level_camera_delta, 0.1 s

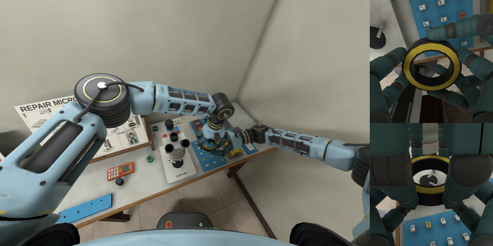R 122 509 289, -96 26 -12, -12 0 99, 66, tips 19 -42 131, 19 40 131, -19 29 131, -19 -28 131. L 110 485 287, -1 100 0, 99 1 12, 56, tips 18 36 131, 19 -36 131, -19 -35 131, -19 37 131. Base. Head 0 50. Camera 1459, 0 77 64, 100 0 0

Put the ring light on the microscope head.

R500500500500500500482t500533492i500453484m500462483r500538483 L500500500500500500485t500487499i501520496m501521495r501481496 B500500500 E499500
